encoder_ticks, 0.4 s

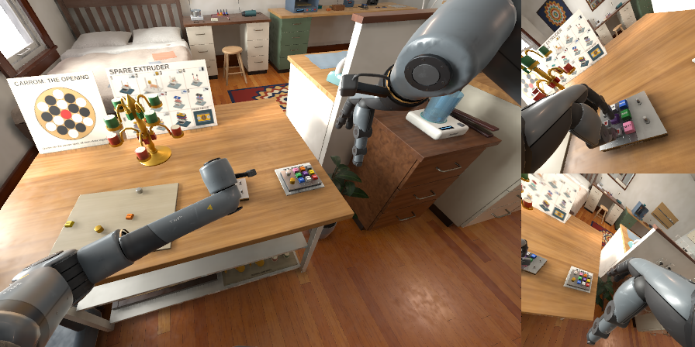R joints 58 70 -25 118 -110 97 -129, 490 -154 1143, 0 0 -100, 100 0 0, 96, tips 17 -13 122, 29 106 124, 6 107 125, -18 107 121. L joints 29 39 -49 106 8 -87 86, 587 166 848, 6 0 -100, -87 -48 -5, 6, tips 16 -30 124, 25 -61 124, 6 -44 75, -13 -40 66. Torso joints 650. Camera 127 5 1406, 70 5 -72, 7 -100 0
2712,2850,1769,3395,796,3149,581,96,17,-13,122,29,106,124,6,107,125,-18,107,121,2378,2494,1489,3256,2135,1053,3021,6,16,-30,124,25,-61,124,6,-44,75,-13,-40,66,650

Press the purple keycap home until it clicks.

2716,2846,1765,3387,794,3150,578,96,17,-13,122,29,106,124,6,107,125,-18,107,121,2380,2491,1489,3250,2154,1046,3011,11,17,-30,124,26,-69,126,6,-44,74,-13,-40,66,648
